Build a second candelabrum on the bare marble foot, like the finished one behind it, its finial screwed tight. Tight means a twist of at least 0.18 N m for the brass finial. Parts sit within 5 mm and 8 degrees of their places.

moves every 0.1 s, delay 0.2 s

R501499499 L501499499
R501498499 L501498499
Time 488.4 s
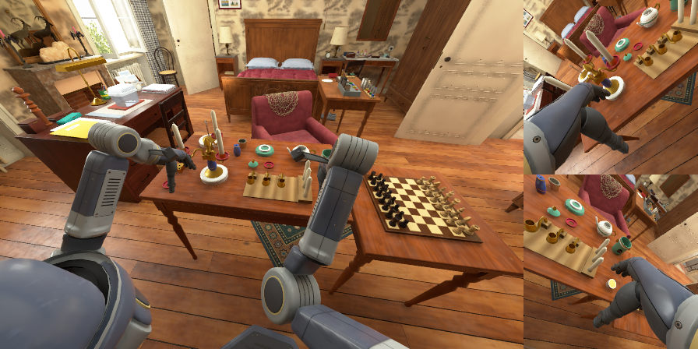C543 R548604345500600500527500596096t515488623i521606624m504606625r487607622l472604602e516607274 L435604357500600500474500404096t515512623i521394624m504394625r487393622l472396602e399606284 E516542

R501495498e500496500 L501495498e500496500
R500491498e500491499 L500490498e500491500
R500487499e500487499 L500486498e500487500
R501484499e500483500 L501483499e501484500
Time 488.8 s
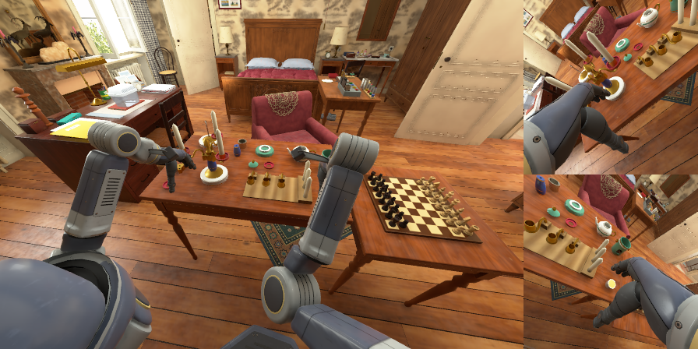C543 R548603345500600500527500596096t515488623i521606624m504606625r487607622l472604602e516606274 L435603356500600500474500404096t515512623i521394624m504394625r487393622l472396602e399606284 E516542

R501479499e500480501 L501479499e500480501
R501476498e500478502 L501475499e499478502
R501476498e500478502 L501475499e499477503
R501476499e500478502 L501477499e500479502
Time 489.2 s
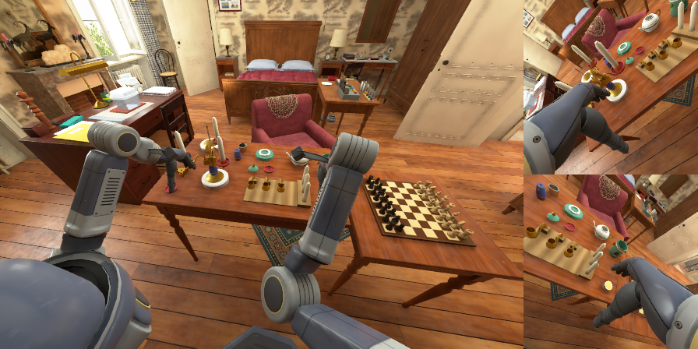C543 R548603345500600500527500596096t515488623i521606624m504606625r487607622l472604602e516606274 L435602357500600500474500404096t515512623i521394624m504394625r487393622l472396602e399605284 E516542

R501479499e500479501 L501479498e500480501
R501482499e501482499 L501481498e501482499
R500480499e501480500 L501479499e501480500
R501477498e500478501 L501477499e500479501
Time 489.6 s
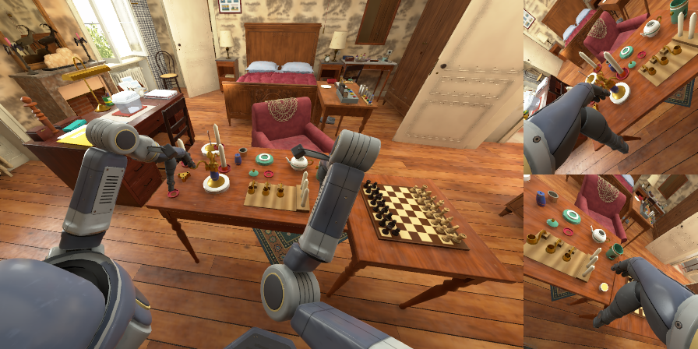C543 R548602345500600500527500596096t515488623i521606624m504606625r487607622l472604602e516606274 L435602356500600500474500404096t515512623i521394624m504394625r487393622l472396602e399605285 E516542

R501479498e500480500 L500479499e500480500
R501480499e500480500 L500480498e500480500
R501480499e500480500 L501480498e500480500
R501479498e500479501 L501478499e500479501
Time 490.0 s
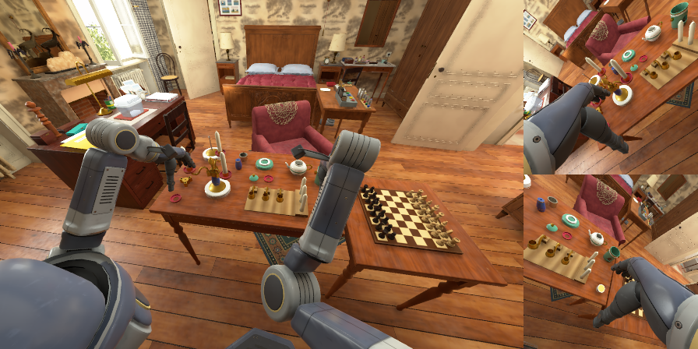C543 R548602345500600500527500596096t515488623i521606624m504606625r487607622l472604602e516606275 L434602357500600500474500404096t515512623i521394624m504394625r487393622l472396602e399605285 E516542

R501479498e500480500 L501479499e500480501
R500480499e500481500 L501480498e501481500
R500480499e500480500 L501479498e501480500
R501479498e500479500 L501478499e500479501
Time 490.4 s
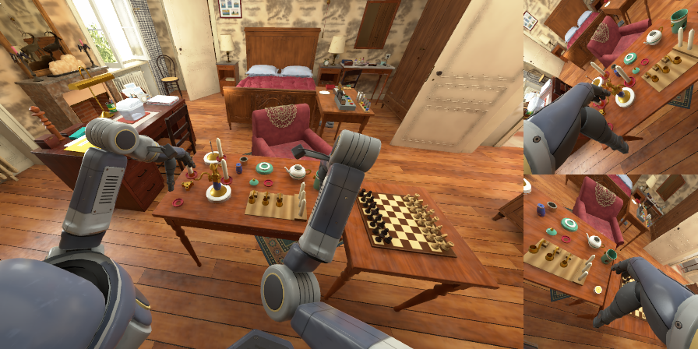C543 R548602345500600500527500596096t515488623i521606624m504606625r487607622l472604602e516605275 L435602356500600500474500404096t515512623i521394624m504394625r487393622l472396602e399605285 E516542

R501479498e500480500 L501479499e500480500
R501479499e500480500 L501480498e500480500
R501480499e500480500 L501479498e500480500
R501480498e500480500 L501479499e501480501
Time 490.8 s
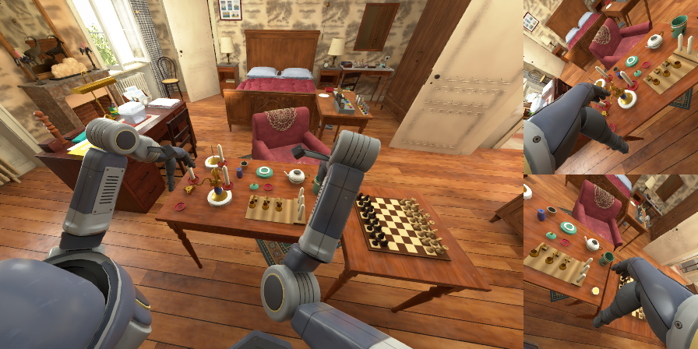C543 R548602345500600500527500596096t515488623i521606624m504606625r487607622l472604602e516605275 L435602357500600500474500404096t515512623i521394624m504394625r487393622l472396602e399605285 E516542

R501480498e501480500 L501479499e501480500
R501478499e501479500 L501478498e500479500
R501477499e500478501 L500477498e500478500
R501478498e500479500 L500478498e500479501
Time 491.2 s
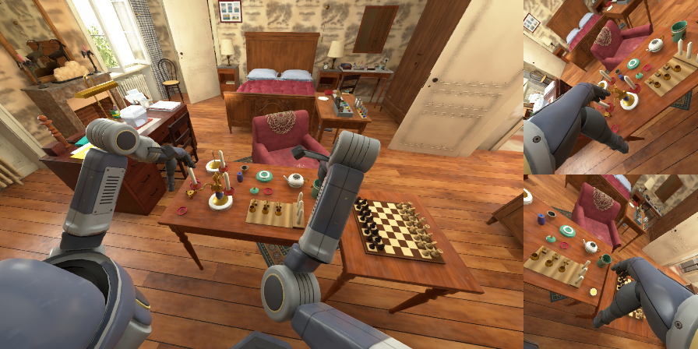C543 R548602345500600500527500596096t515488623i521606624m504606625r487607622l472604602e516606274 L435602357500600500474500404096t515512623i521394624m504394625r487393622l472396602e399605285 E516542

R501480498e500480500 L501479499e500480501
R500480498e500480500 L501480499e500481500
R500482499e500482499 L501482498e501482499
R501487499e500484497 L501486498e502485497
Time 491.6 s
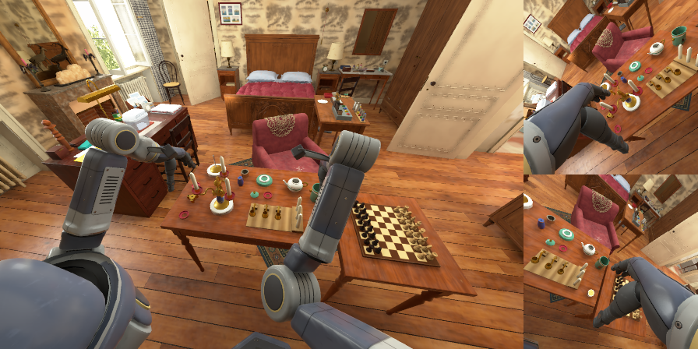C543 R548602345500600500527500596096t515488623i521606624m504606625r487607622l472604602e516606274 L435602357500600500474500404096t515512623i521394624m504394625r487393622l472396602e399605285 E516542

R501491498e500490498 L501490498e501490498
R501495498e500495500 Le500495500
hold
hold
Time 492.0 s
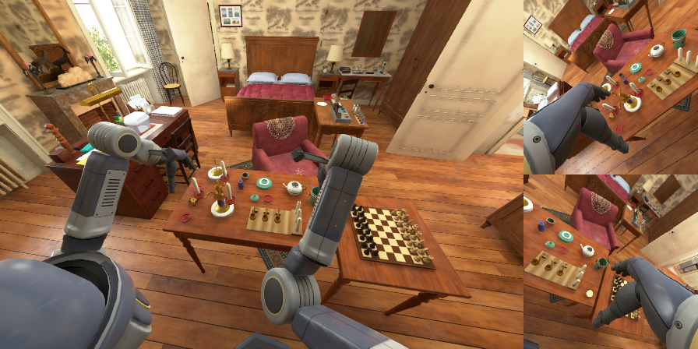C543 R548604345500600500527500596096t515488623i521606624m504606625r487607622l472604602e516607274 L435604356500600500473500404096t515512623i521394624m504394625r487393622l472396602e399606284 E516542

L501498499
hold
hold
R505501494 L505502496
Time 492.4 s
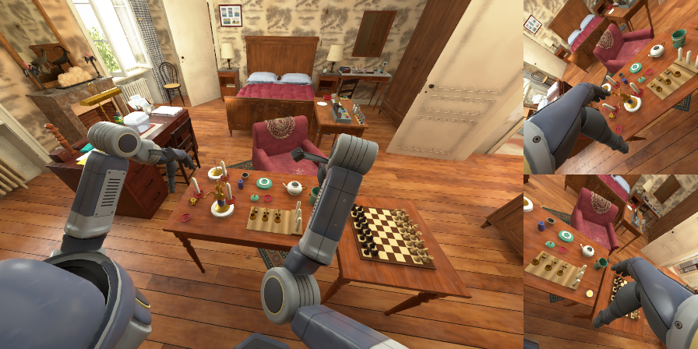C543 R548604345500600500527500596096t515488623i521606624m504606625r487607622l472604602e516607273 L435604356500600500474500404096t515512623i521394624m504394625r487393622l472396602e399606284 E516542

R510505488 L512507492
R517511482 L519513488
R522514477 L525517485
R527517471 L531521482
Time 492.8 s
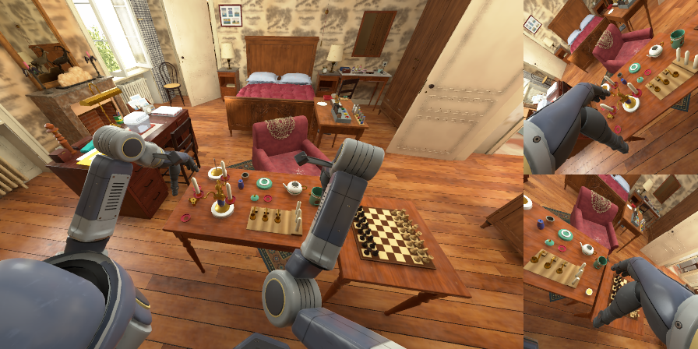C543 R552606341500600500527500596096t515488623i521606624m504606625r487607622l472604602e517610272 L439607354500600500474500404096t515512623i521394624m504394625r487393622l472396602e401609282 E516542

R530520467 L536525480
R532522465 L537526479e516521489
R533522464 L537526479e517520488
R533522464 L534525480e518519488
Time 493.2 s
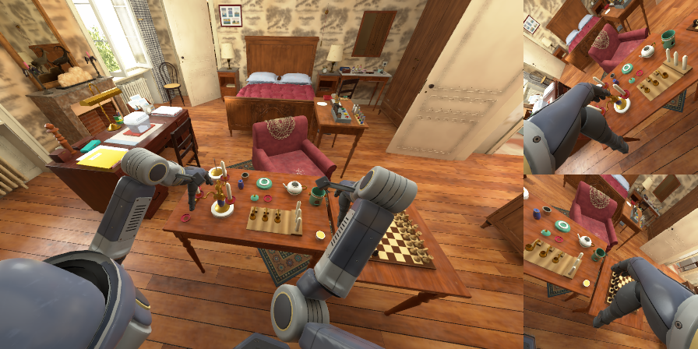C543 R564615328500600500527500596096t515488623i521606624m504606625r487607622l472604602e522619266 L454618346500600500474500404096t515512623i521394624m504394625r487393622l472396602e408619278 E516542

R532522465 L530521482e516516489
R529520469 L523516486
R525517473e511512488 L518513490
R520514478e508508491 L511508493
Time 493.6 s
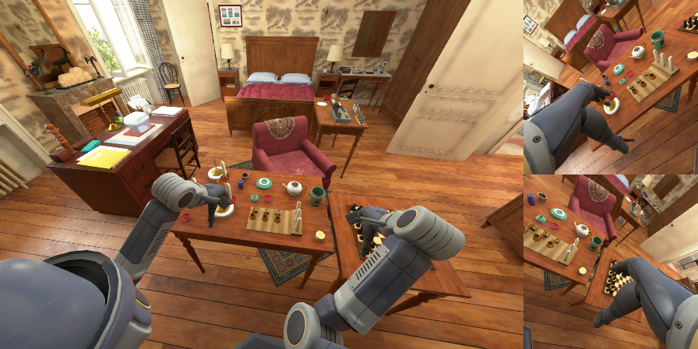C543 R578625313500600500527500596096t515488623i521606624m504606625r487607622l472604602e529628258 L466628339500600500474500404096t515512623i521394624m504394625r487393622l472396602e415626273 E516542

R515510483
R509506490
hold
R501500498
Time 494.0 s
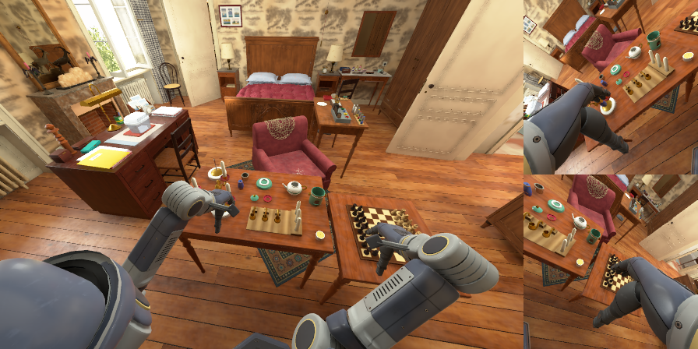C543 R585630306500600500527500596096t515488623i521606624m504606625r487607622l472604602e532631255 L469630338500600500474500404096t515512623i521394624m504394625r487393622l472396602e417628272 E516542

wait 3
L501499498
R500499498 L501499497
hold
hold
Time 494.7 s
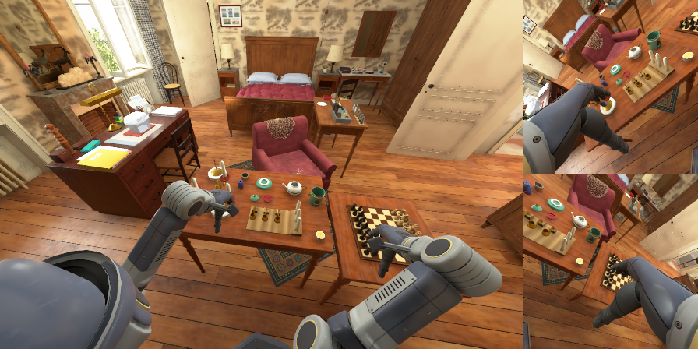C543 R585630306500600500527500596096t515488623i521606624m504606625r487607622l472604602e532631254 L469630338500600500474500404096t515512623i521394624m504394625r487393622l472396602e417628272 E516542

hold
Le509505499
L501499499e522513496
Le530516495
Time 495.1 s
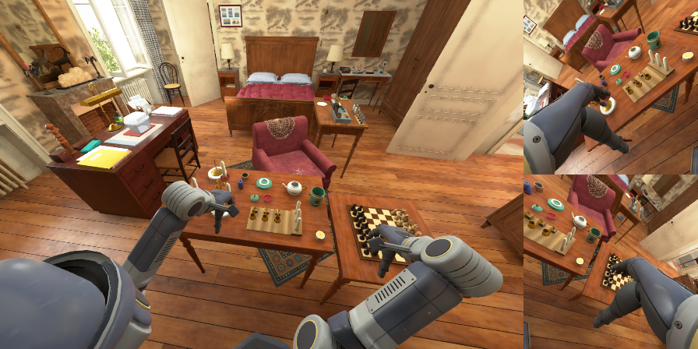C543 R585630306500600500527500596096t515488623i521606624m504606625r487607622l472604602e533631254 L469630337500600500474500404096t515512623i521394624m504394625r487393622l472396602e418629272 E516542

Le530515495
Le528512496
Le526509496
Le523507497
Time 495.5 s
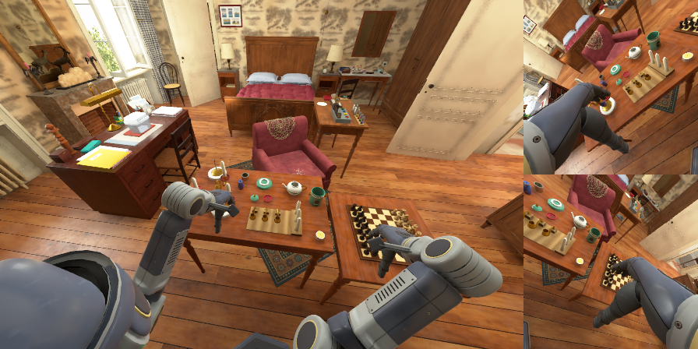C543 R585630306500600500527500596096t515488623i521606624m504606625r487607622l472604602e532631254 L469630337500600500474500404096t515512623i521394624m504394625r487393622l472396602e431635269 E516542

Le521506498
Le519505498
Le518504498
Le516503499
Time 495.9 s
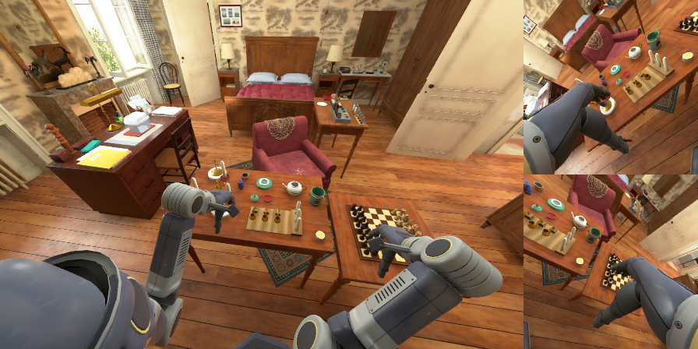C543 R585630306500600500527500596096t515488623i521606624m504606625r487607622l472604602e532631254 L469630337500600500473500404096t515512623i521394624m504394625r487393622l472396602e441638268 E516542

Le514502499
hold
hold
L499499499
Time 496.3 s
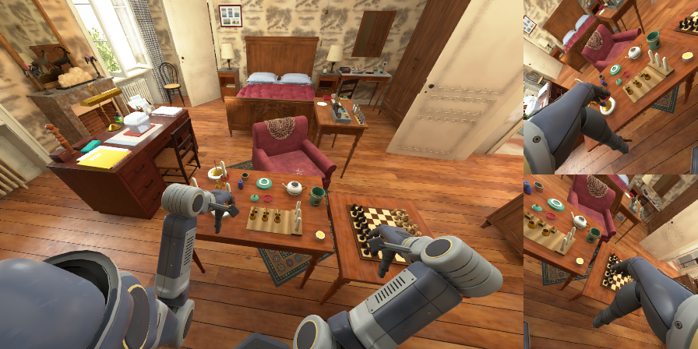C543 R585630306500600500527500596096t515488623i521606624m504606625r487607622l472604602e532631254 L470630337500600500473500404096t515512623i521394624m504394625r487393622l472396602e447639267 E516542

Re507504497
Re517510490
Re523512486
Re523511486
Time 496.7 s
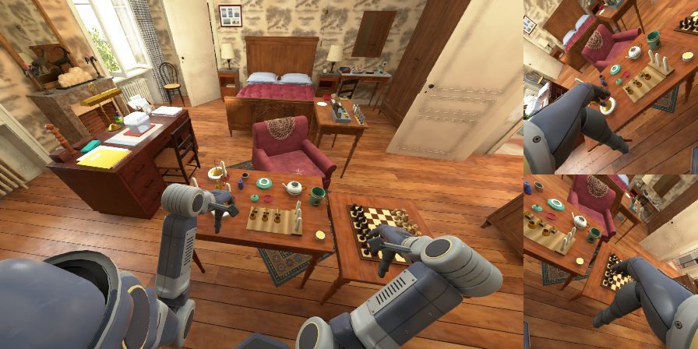C543 R585630306500600500527500596096t515488623i521606624m504606625r487607622l472604602e536633252 L469630337500600500474500404096t515512623i521394624m504394625r487393622l472396602e447639268 E516542

Re522509487
Re520507489
Re518505490
Re516504491
